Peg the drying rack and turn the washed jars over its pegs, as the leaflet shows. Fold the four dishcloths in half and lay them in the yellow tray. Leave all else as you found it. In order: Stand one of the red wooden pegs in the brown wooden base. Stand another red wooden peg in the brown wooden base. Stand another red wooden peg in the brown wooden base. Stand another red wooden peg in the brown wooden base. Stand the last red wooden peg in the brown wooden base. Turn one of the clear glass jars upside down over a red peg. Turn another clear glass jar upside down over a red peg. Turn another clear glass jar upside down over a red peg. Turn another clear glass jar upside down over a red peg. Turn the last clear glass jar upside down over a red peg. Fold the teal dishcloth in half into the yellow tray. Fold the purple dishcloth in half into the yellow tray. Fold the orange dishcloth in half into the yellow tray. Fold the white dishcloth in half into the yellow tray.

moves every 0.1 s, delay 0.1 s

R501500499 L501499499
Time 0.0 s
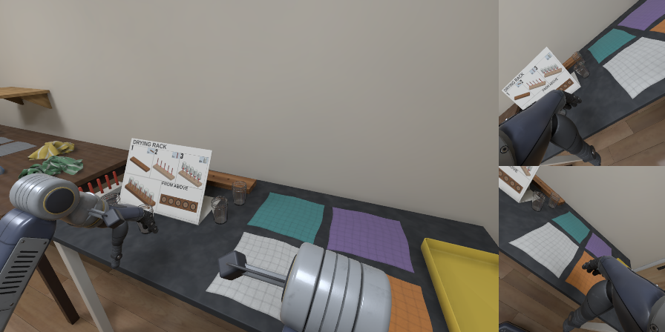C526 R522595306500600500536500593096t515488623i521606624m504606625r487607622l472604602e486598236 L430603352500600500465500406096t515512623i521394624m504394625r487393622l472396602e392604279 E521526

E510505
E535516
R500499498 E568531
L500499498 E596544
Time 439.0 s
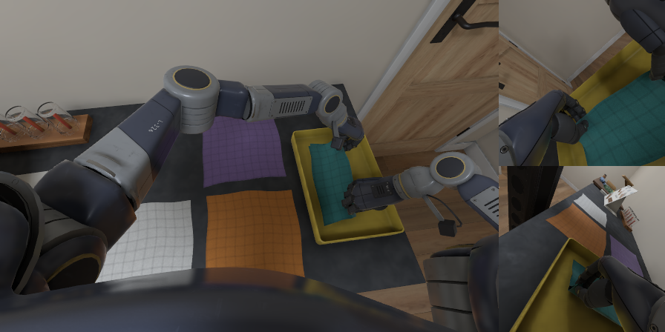C564 R571652290500600499400500496000t516545622i521557626m504555625r487550622l472552609e622579227 L569652339500600500400500496000t517455621i521442625m504440624r488445622l472444609e472577319 E506564

R493489499500498500500 L490489498500498500500m500504499e491487507
R490486498500498500500 L487486497500498500500e486486508
R489484498500498500500 L485484497500498500500r500501500e483486508
R488482498501497500500e504490506 L484483497500498500500i499511496
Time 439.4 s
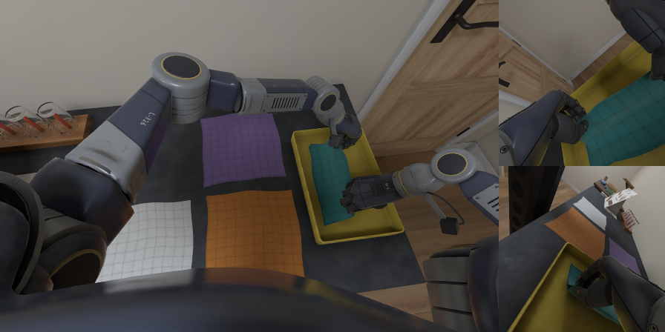C564 R568648290500600499400500493000t516545622i521557626m504555625r487550622l472552609e622577227 L565648339500600500400500493000t517455621i521442625m504441625r488445622l472444609e467572321 E506564

R488482497500497500500 L483482497500497500500t500489496
R488482497500497500500 L483482497500497500500
R487482498 L483483497499497500500
R487483498500498500500 L483483497m501504498l500501500
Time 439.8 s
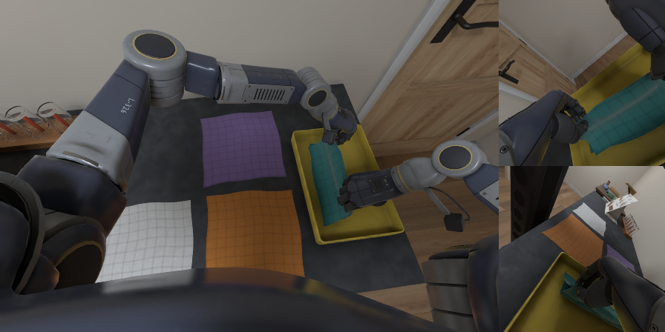C564 R564641289500600500401500489000t516545622i521557626m504555625r487550622l472552609e624573230 L559641338500600500401500489000t517455621i521441625m504441625r488446622l472444609e459565325 E506564

R486483498 L483483497500499501500
R485483497 L484482497r500501500
R485483497 L485482497e487485502
R485483497e502493509 L485483497
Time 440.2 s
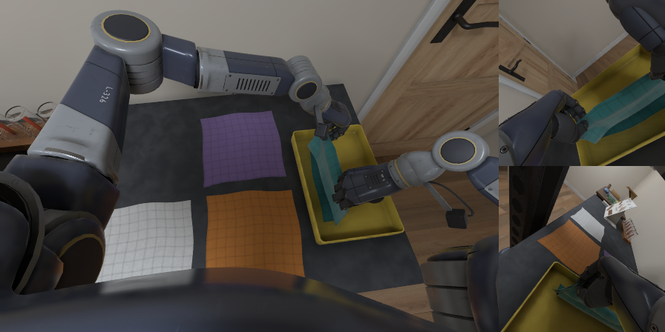C564 R558633288500600500401500487000t516545622i521557626m504555625r487550622l472552609e625571232 L551633337499600500401499487000t517455622i521441625m504441625r488446622l472444609e451559326 E506564

R486484498e502491510 L486485498
R487487498 L488486498
R490490498 L490490498
R493492498 L492492498
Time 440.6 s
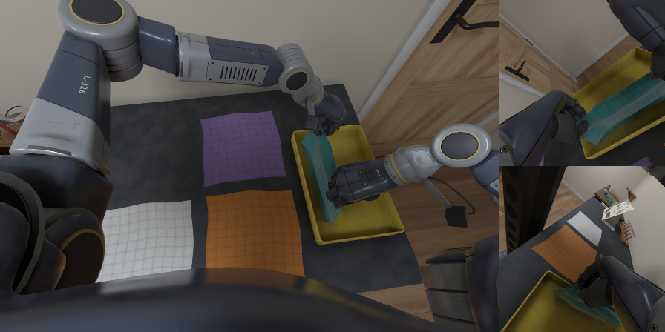C564 R552626287500600500401500487000t516545622i521557626m504555625r487550622l472552609e626568236 L546626336499600500401499487000t517455622i521441625m504441625r488447622l472445609e445553326 E506564

R495496499 L496495498
hold
R499499499
hold
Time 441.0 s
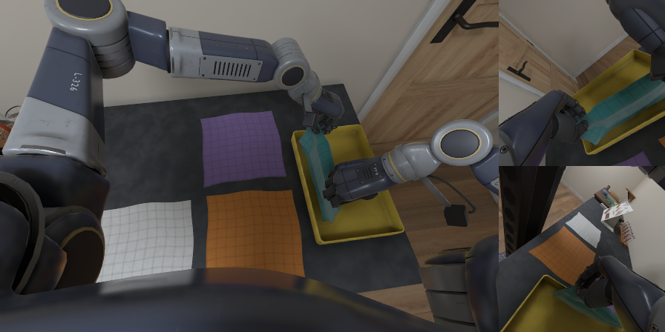C564 R550624287500600500401500487000t516545622i521557626m504555625r487550622l472552609e626568237 L544624336499600500401499487000t517455622i521441625m504441625r488447622l472445609e444552326 E506564

hold
hold
R499500499
hold
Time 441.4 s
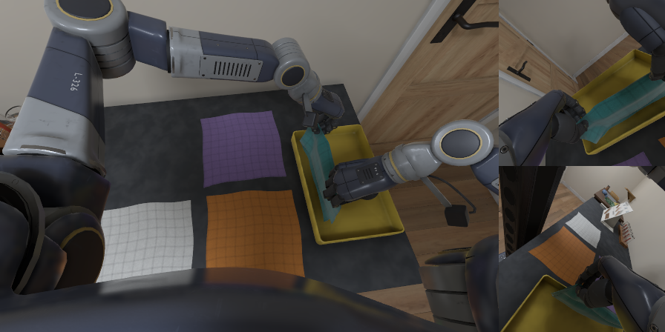C564 R550624287500600500401500487000t516545622i521557626m504555625r487550622l472552609e626568237 L544624336499600500401499487000t517455622i521441625m504441625r488447622l472445609e443552326 E506564

hold
hold
hold
R500502499 L499502499
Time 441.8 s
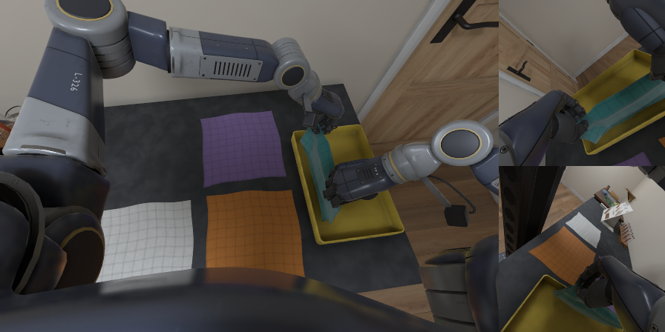C564 R550624287500600500401500487000t516545622i521557626m504555625r487550622l472552609e626568237 L544624336499600500401499487000t517455622i521441625m504441625r488447622l472445609e444552326 E506564

R502505499500499500500 L500505499
R505507500 L503508499500499499500
R508509501500498500500 L505509500500498499500
R511510501500497499500 L507510500500497500500
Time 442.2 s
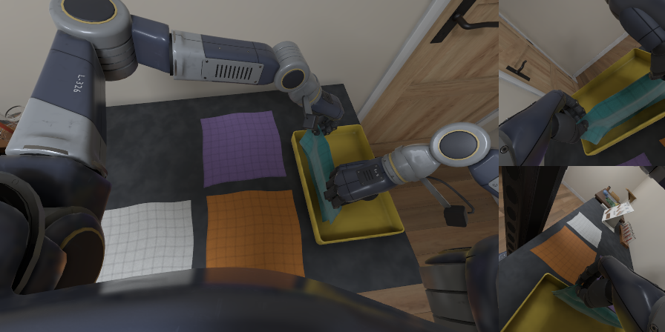C564 R552626287499600499401499486000t516545622i521557626m504555625r487550622l472552609e626569236 L545626336500600500401500486000t517455622i521441625m504441625r488447622l472445609e444553326 E506564

R513510501500497499500 L508510500501497500500
R513510501500498500500 L509509500501497500500
R513510501500498500500 L509509500500498500500
R514510501501497500500e500499498 L509510500500498500500
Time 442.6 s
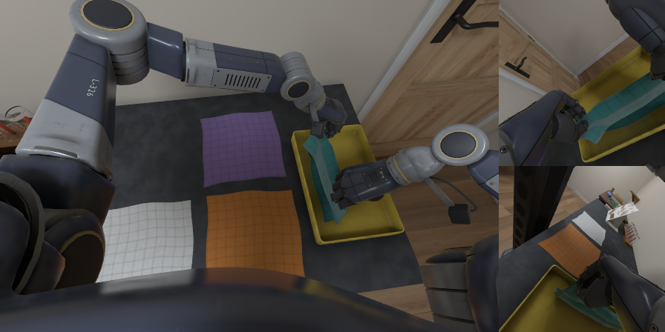C564 R557631288500600499402499482000t516545622i521557626m504555625r487550622l472552609e625571234 L549631337500600500402500482000t517455622i521441625m504441625r488447622l472445609e449555326 E506564

R513510500500497499500e501498499 L509510500500498500500
R512510500 L509510501
R510511501 L510511501
R510511501 L510511500
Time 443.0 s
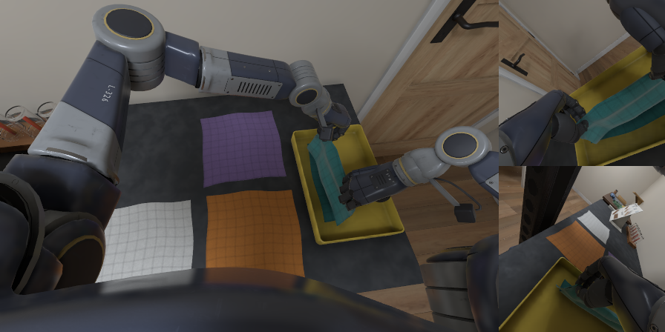C564 R563636289500600499402500479000t516545622i521557626m504555625r487550622l472552609e625571233 L553636338499600500402499479000t517455622i521441625m504441625r488447622l472445609e454559326 E506564

R510511500 L510511500
R510511500 L510511500
R510511500 L510511500
R510511501 L509511500e512507496
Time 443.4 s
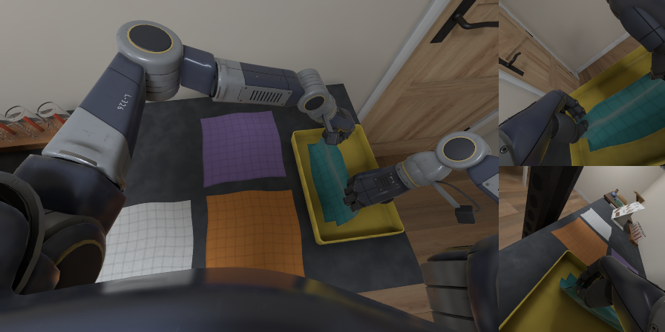C564 R568641290500600499402500479000t516545622i521557626m504555625r487550622l472552609e624573232 L558641338499600500402499479000t517455622i521441625m504441625r488447622l472445609e460564325 E506564

R510511501 L509511500
R509512500 L509511501501499499500
R509512500 L510511500
R510511500 L510511500
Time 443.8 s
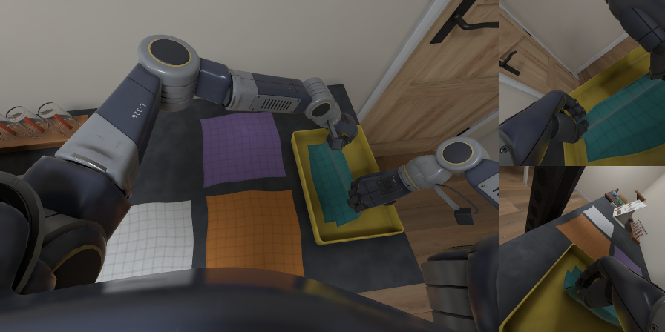C564 R573647290500600499402500479000t516545622i521557626m504555625r487550622l472552609e623576231 L563647339500600500402500479000t517455622i521441625m504441625r488447622l472445609e465568323 E506564

R510511501 L509511500
R510511501 L509512500500500500500
R510511501 L509511501
R509510500e500502503 L509510500
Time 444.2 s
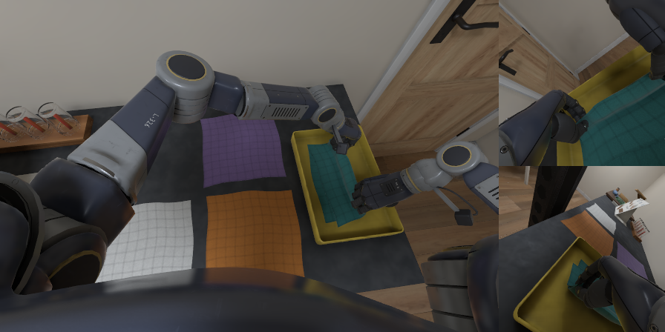C564 R578652291500600499402500479000t516545622i521557626m504555625r487550622l472552609e623578231 L568652339500600500402500478000t517455622i521441625m504441625r488447622l472445609e471573320 E506564

R507509500e501501503 L508509500
R506507500 L505507500
R504505500500499500500 L503504500
L501502499
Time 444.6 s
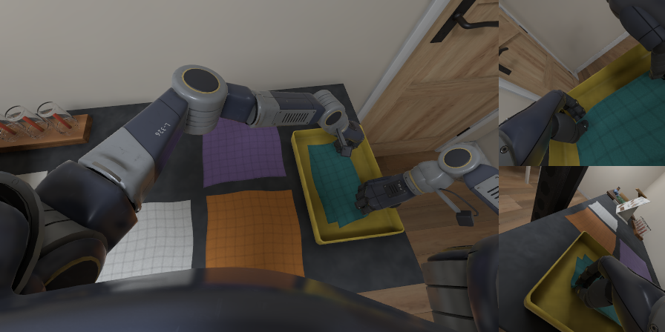C564 R582656291500600499402500479000t516546622i521557626m504555625r487550622l472552609e623578232 L571656340500600500402500479000t517455622i521441625m504441625r488447622l472445609e475577317 E506564

hold
hold
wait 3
R500500499t500506497i499492497m500499499r500504500l499503500 Lt500496498i499507498m500502499r500497500l500497500
Rt499493501i500501499m500506500r500508500l499508500 L500499499t499507501i500499499m500497500r500492500l500493500
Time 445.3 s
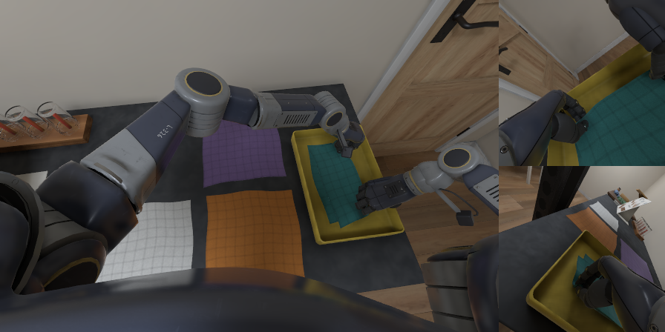C564 R582657292500600499402500478000t516545622i521557626m504555625r487550622l472552609e622579232 L572657340500600500402500479000t517455622i521441625m504441625r488447622l472445609e476577317 E506564

Rt499484502i500507499m500510500r500513500l500511500 Lt498515503i500494500m500494501r500489500l500490500
Rt500483503i500508500m500510501r500509500l500509500 Lt498516503i500493501m500494501r500491500l501492500
Rr500508500l500508500 Lt499511502i500494501l501494500
R499499500t500496500m500502500l501505500 Lt500504500i500498500m500499500l500497500
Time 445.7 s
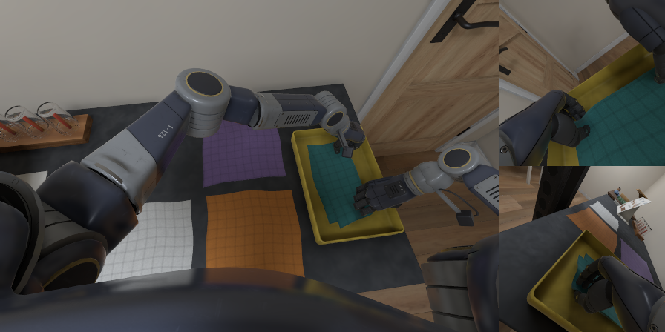C564 R582657291500600499402500478016t515532624i521563625m504564625r487562622l472563609e622579232 L572657340500600500402500479017t515468624i521436625m504436626r488436622l472435609e476577317 E506564

Rl501503500
hold
R500499499 L500499499
R501499499 L501499500
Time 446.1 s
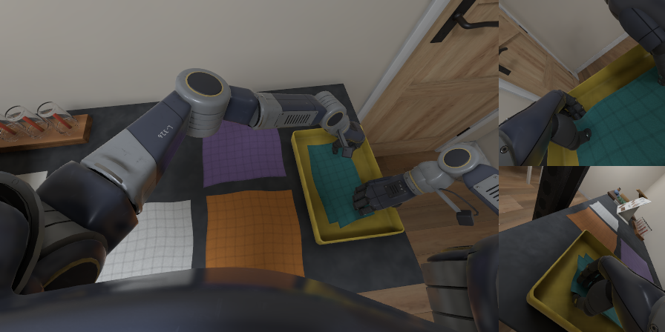C564 R583657292500600499402500478022t515528624i521566626m504566625r487566622l473568609e622579232 L572657340500600500402500479022t515472624i521435625m504435626r487434622l472432609e476577317 E506564

R502499499 L501499499
R502499499 L501499499
L501499499
R500500500
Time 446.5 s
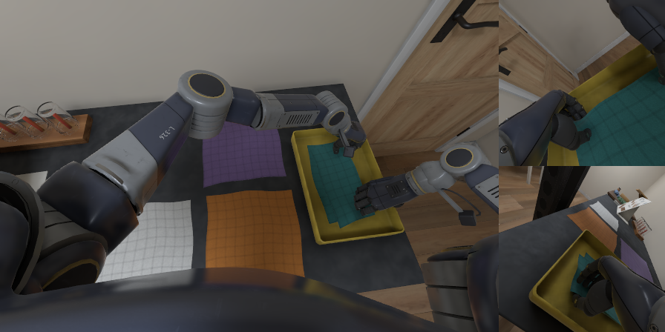C564 R584657292500600499402500478023t515528624i521566626m504566625r487566622l473568609e622579232 L573657340500600500402500479022t515472624i521435625m504435626r487434622l472432609e477578316 E506564

hold
R499499499
hold
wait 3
R499497499 L499496499
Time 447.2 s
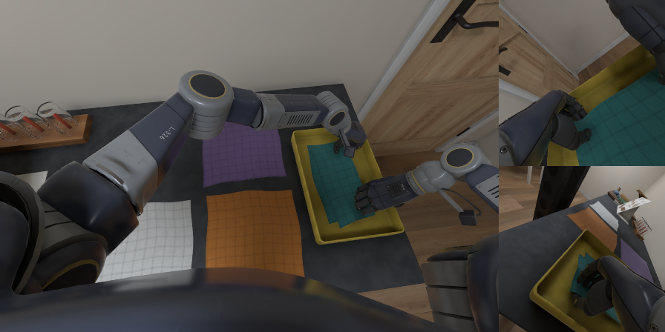C564 R584657292500600499402500478023t515528624i521566626m504566625r487566622l473568609e622579232 L573657340500600500402500479022t515472624i521435625m504435626r487434622l472432609e478578316 E506564

R499495499 L499494499
R498492499 L498492499
R497490499 L497490498e498492503
R496488499 L497488498e498489504
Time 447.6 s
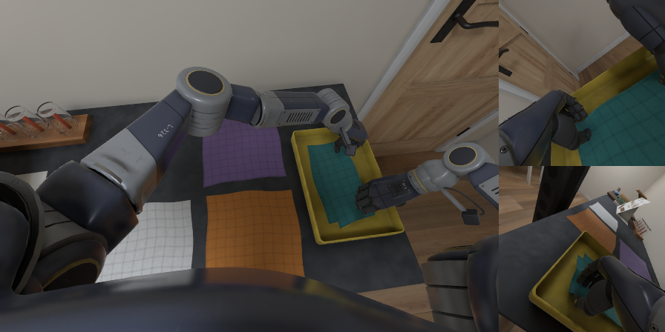C564 R584655292500600499402500478023t515528624i521566626m504566625r487566622l473568609e623578232 L573655340500600500402500479022t515472624i521435625m504435626r487434622l472432609e477576317 E506564

R496488499 L496487499
R494488499 L494488499
R493488499500501500500 L494488499
R493489498 L493489498
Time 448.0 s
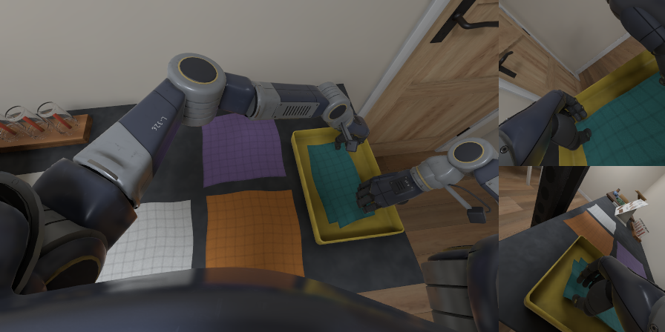C564 R582649291500600499402500478023t515528624i521566626m504566625r487566622l473568609e623576231 L572650340500600500402500478022t515472624i521435625m504435626r488434622l472432609e475572319 E506564

R494490498 L494490498500501500500
R495492499e502494501 L495492498
R496495499 L496494498
hold
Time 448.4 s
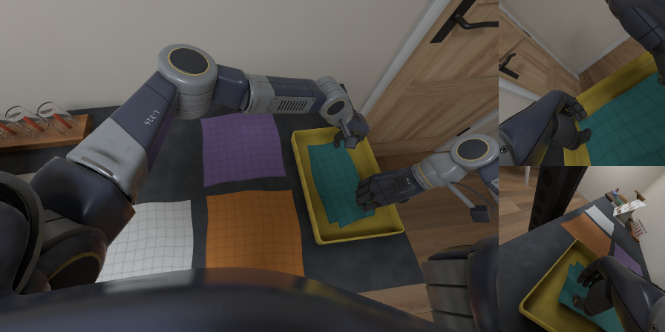C564 R580646291500600499402500479023t515528624i521566626m504566625r487566622l473568609e624574230 L570646340500600500402500479022t515472624i521435625m504435626r488434622l472432609e472569321 E506564

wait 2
R499499499 L499499499
hold
R497500499501501500500
R494502498
R491504497500502500500
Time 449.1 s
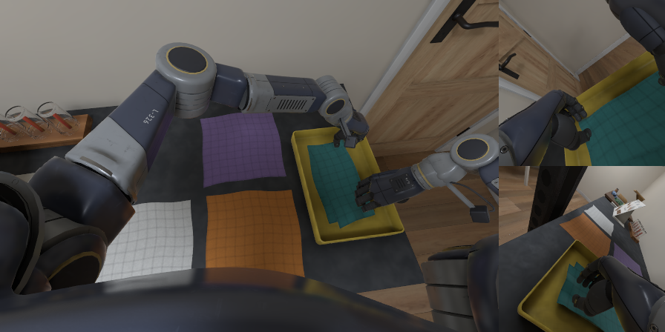C564 R579645291500600499402500479023t515528624i521566626m504566625r487566622l473568609e624574230 L569646340500600500402500479022t515472624i521435625m504435626r487434622l472432609e471569321 E506564

R489506496500503500500
R487507496500503500500
R486508496500503500500
R488509496500503500500
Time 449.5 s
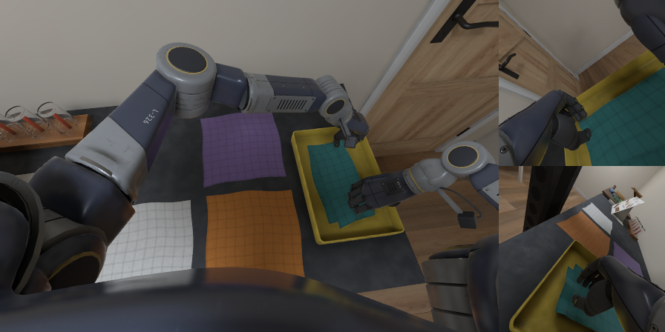C564 R575648290500600500401500483023t515528624i521566626m504566625r487566622l473568609e623576229 L569646340500600500402500479022t515472624i521435625m504435626r487434622l472432609e471569321 E506564

R489510496500502500500
R493511497
R496512498
R498510499e499504503
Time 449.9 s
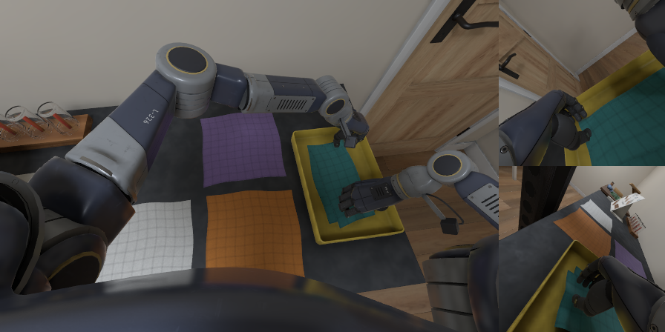C564 R571652289500600499401500486023t515528624i521566626m504566625r487566622l473568609e622579228 L569646340500600500402500479022t515472624i521435625m504435626r487434622l472432609e471569321 E506564

R498506499e500501503
R499504499
R499503499
hold
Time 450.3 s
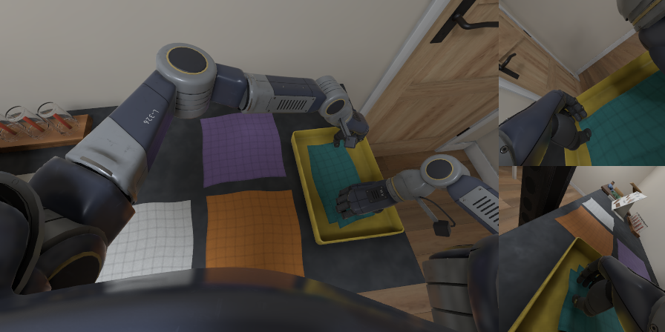C564 R570657289500600499401500486023t515528624i521566626m504566625r487566622l473568609e621580229 L569646340500600500402500479022t515472624i521435625m504435626r488434622l472432609e471569321 E506564

R499501500
hold
R499501499
hold
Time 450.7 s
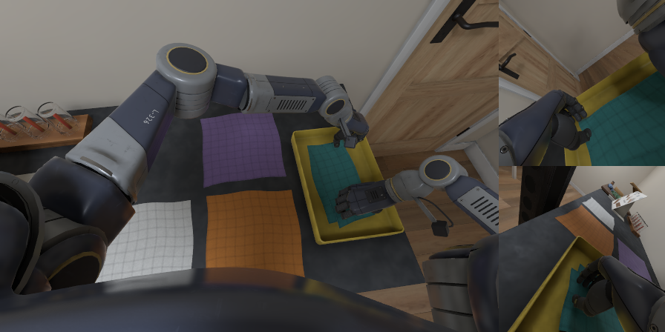C564 R570658289500600500401500486023t515528624i521566626m504566625r487566622l473568609e621581229 L569646340500600500402500479022t515472624i521435625m504435626r488434622l472432609e471569321 E506564

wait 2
R499501499
R498501500t500500501
R496501500
R495501500
R494501500t499501500
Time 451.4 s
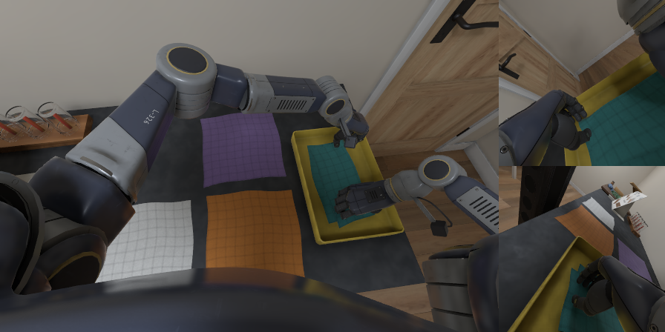C564 R570658289500600500401500486023t515527625i521565625m504565625r487566622l473568609e621581230 L569646340500600500402500479022t515472624i521435625m504435626r488434622l472432609e471569321 E506564

R494501500
R494501500
Rt499502499
hold
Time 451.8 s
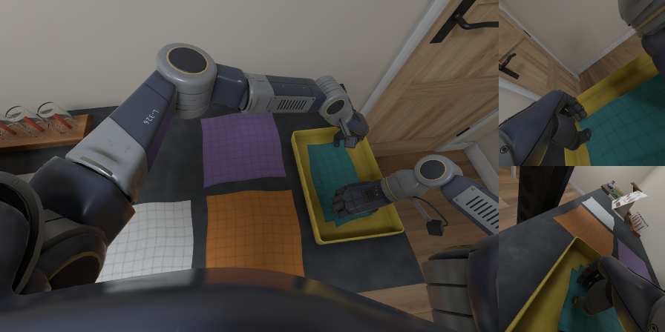C564 R568658289500600500401500486023t515527625i521565625m504565625r487566622l473568609e621582230 L569646340500600500402500479022t515472624i521435625m504435626r487434622l472432609e471569321 E506564

hold
Rt500501500
hold
R500501499i501501500
R502501499t501500500
R504501499
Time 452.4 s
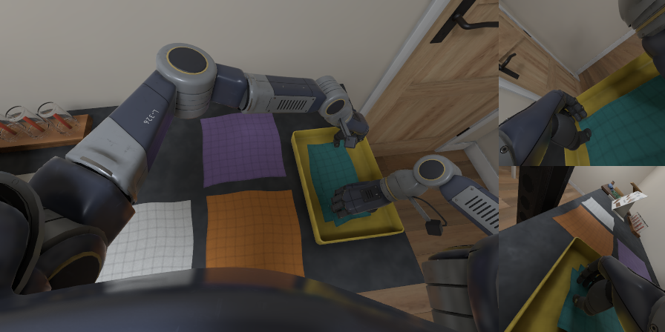C564 R567658289500600500401500486021t514529624i521565625m504565625r487566622l473568609e621582230 L569646340500600500402500479022t515472624i521435625m504435626r488434622l472432609e471569321 E506564

R506501499
R507501499t500498500
R507501499i499499500
R507501500
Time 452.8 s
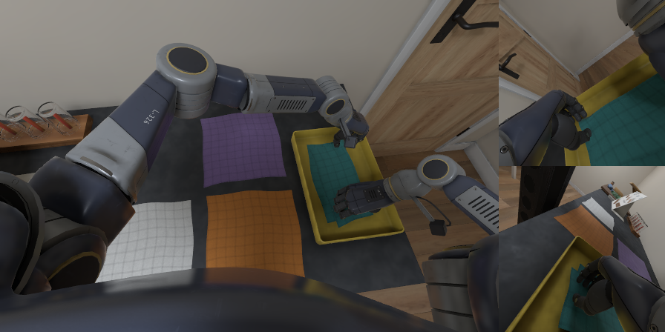C564 R569658289499600500401499486021t515530624i522566625m504566625r487566622l473568609e621582230 L570646340500600500402500479022t515472624i521435625m504435626r488434622l472432609e472569321 E506564

R506500500t500498501
R505500499
R503500499
R502499499
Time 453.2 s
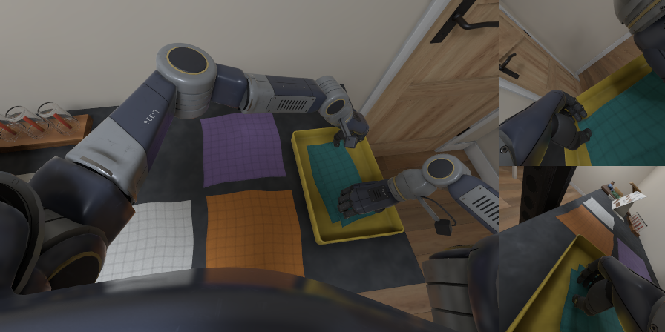C564 R572658289499600500401499486022t515529624i521565625m504566625r487566622l473568609e621581229 L569646340500600500402500479022t515472624i521435625m504435626r487434622l472432609e471569321 E506564

R501497499t501498500
R499494499
R498493499t500499500
R499495499t500501500
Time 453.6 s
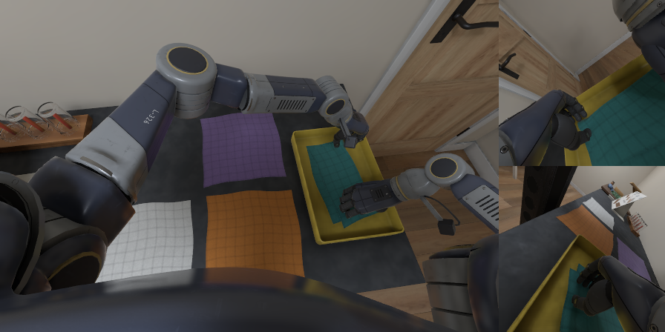C564 R573657289500600500401500486023t515527625i521565625m504566625r487566622l473568609e621581229 L569646340500600500402500479022t515472624i521435625m504435626r487434622l472432609e471569321 E506564

hold
hold
hold
R497500499500503500500t499495500i500505500m500505500r500505500l500505500e501498500
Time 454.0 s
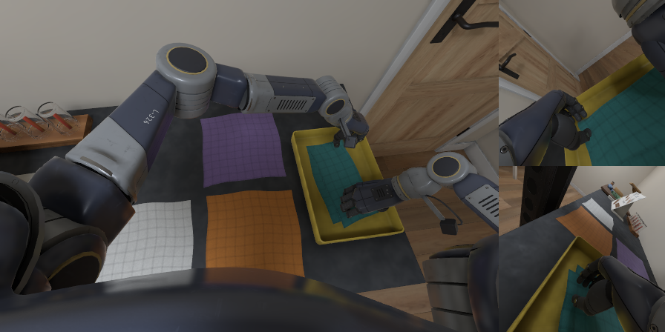C564 R573655289500600500401500486023t516528625i521565625m504566625r487566622l473568609e621580228 L569646340500600500402500479022t515472624i521435625m504435626r488434622l472432609e471569321 E506564

R495500498500505500500
R493499495500506500500
R491499494500508500500t500499500
R490499494501510500500
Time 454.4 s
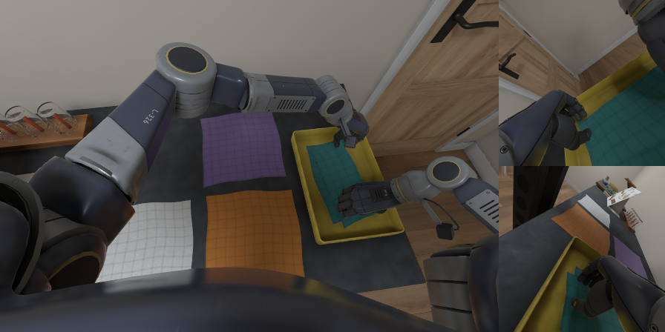C564 R571655288499600499400499493032t515523625i521570625m504570625r487571622l473572609e621579226 L569645339500600500402500479022t515472624i521435625m504435626r487434622l472432609e471569321 E506564

R488499494501511501500
R488500494500511501500
R488500494500511501500
R490500494500510500500e497497489
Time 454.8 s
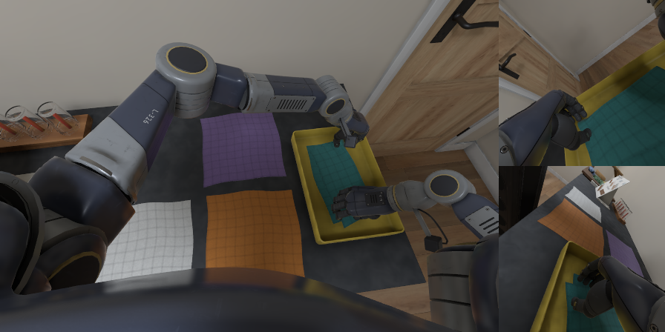C564 R566655286499600500401499511032t515523625i521570625m504570625r487571622l473572609e619581219 L569645340500600500402500479022t515472624i521435625m504435626r487434622l472432609e471569321 E506564

R491499494500509500500e500492493
R492499495500507500500e502491496
R494500497501505500500e502492499
R497502498e503493502
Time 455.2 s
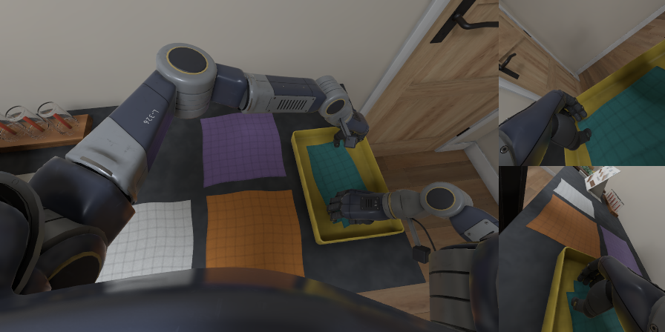C564 R563656284498600500403498524032t515523625i521570625m504570625r487571622l473572609e619578216 L569646340500600500402500479022t515472624i521435625m504435626r488434622l472432609e471569321 E506564

R499504499e504495505
R499504499e504496507
R499503499500500500500e503496507
R499503499e502498505
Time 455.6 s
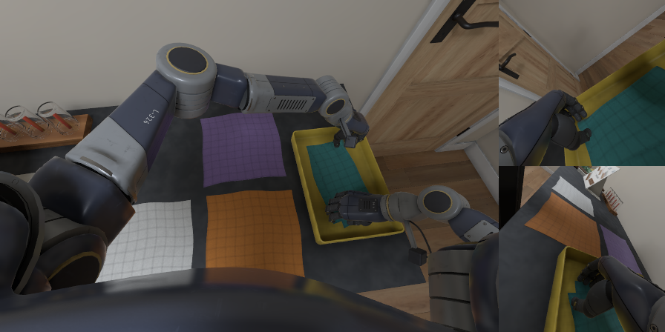C564 R562657284498600501403498525032t515523625i521570625m504570625r487571622l473572609e620575217 L569646340500600500402500479022t515472624i521435625m504435626r488434622l472432609e471569321 E506564

R499502499
R499502499
hold
hold
R498502500t501505499i500498500r500494500l500495500
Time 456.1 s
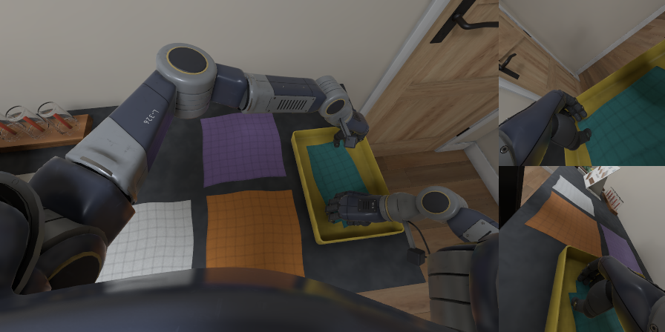C564 R562658284499600500403498525032t515523624i521570625m504570625r487571622l473572609e621575219 L569646340500600500402500479022t515472624i521435625m504435626r488434622l472432609e471569321 E506564

Rt501512498i500494499m500497500
R497501500t502519495i500491498m500495499
R496501500t502518495i500491498m500495499r500498500l500498500
R496500499t501512496i500493498m500495499r500497500l500497500
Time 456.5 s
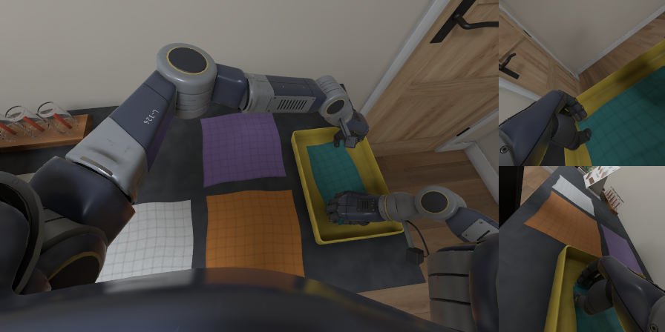C564 R562658284498600500403498525012t516538621i521563624m504567624r487565622l472568609e621575219 L569646340500600500402500479022t515472624i521435625m504435626r487434622l472432609e471569321 E506564

R497499499t500506498i500495499l500496500
R497499500t500504499i500496499m500497499r500497500
R496500500t500503500m500497500r500497500l500497500
R497500500i500497500
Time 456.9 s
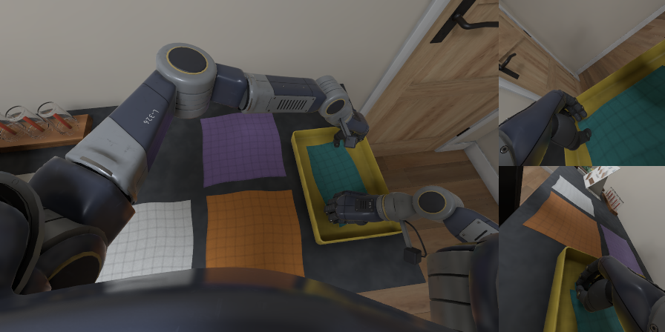C564 R561658284498600500403498525000t517546619i521557623m504562623r487562622l472564609e621575219 L569646340500600500402500479022t515472624i521435625m504435626r488434622l472432609e471569321 E506564

R497499500t498487506i500504503m500501502r500500499l501500500
Rt499491504i500504502m500502501r500498500l500498500
Rt500502500i500499500m500499500r500497500l500497500
Rt501511496i500495498m500496499r500496500l500496500
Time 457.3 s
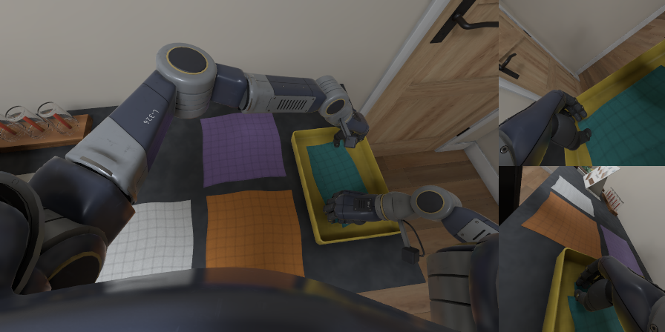C564 R560658284498600500403498525007t515538623i521559625m504562625r487560621l473562609e621576220 L569646340500600500402500479022t515472624i521435625m504435626r487434622l472432609e471569321 E506564

Rt500506498i500497499m500497500
Rt499489503i500504501m500501501r500504500l500504500
hold
Rm500502501
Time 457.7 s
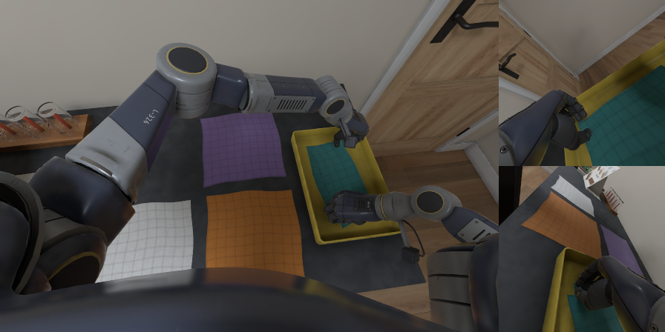C564 R560658284498600500403498525004t515540623i521558624m504559624r487559621l473561609e621576220 L569646340500600500402500479022t515472624i521435625m504435626r487434622l472432609e471569321 E506564

Rt500494501i500502501m500502501
Rt500495501
Rt500495501
Rt500495501
R500496499 L496496500
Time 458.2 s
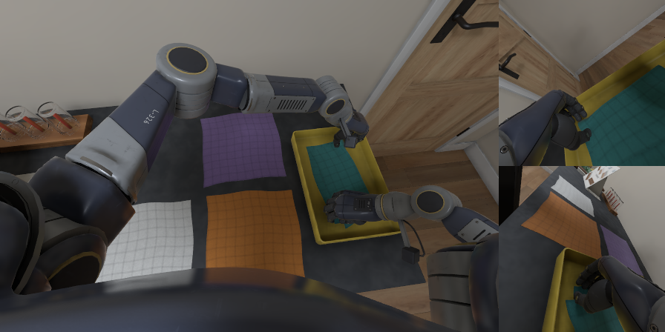C564 R560658284498600500403498525012t515534624i521561625m504561625r487561621l472564609e621576220 L569646340500600500402500479022t515472624i521435625m504435626r487434622l472432609e471569321 E506564

R500489499t500496501m500501501 L492490501
R498479499t500500501 L485484504
R497471500t500501500i500501500m500501500r500501500l500501500 L478481506t500501500m500499500r500499500l500499500e479486508
R491469504500499500500t500498499i500504500m500503499r500504500l500504500 L470482509t500509500i500491500m500491500r500491500l500491500e472486508
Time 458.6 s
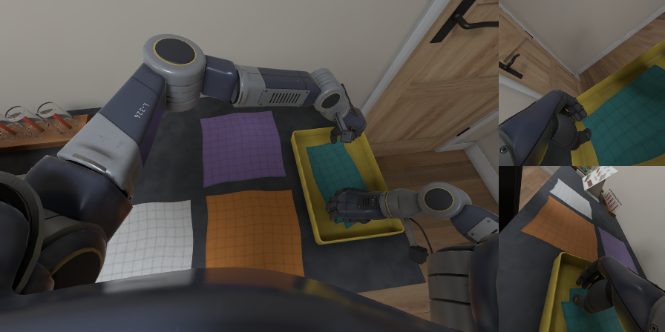C564 R560651284498600501403498525016t515531625i521561625m504562626r487561621l472564609e621573219 L565641341500600500402500479022t515472624i521435625m504435626r487434622l472432609e467567323 E506564

R481470510500497500500t500500499i500502500m500501499r500502500l500501500 L464486511t500516500i500484500m500484500r500485500l501487500e466492507
R473478517500495500500t500493500i500507500m500507500r500507500l500507500 L461493514500501500500r500488500l501489500e465499505
R467489521500493500500t500486500i500514500m500514500r500515500l500513500 L460499515499502500500r500492499l500493499e464504502
R464496522500492500500t500483500i500516500m500516500r500515500l500516500 L460501515e465505500
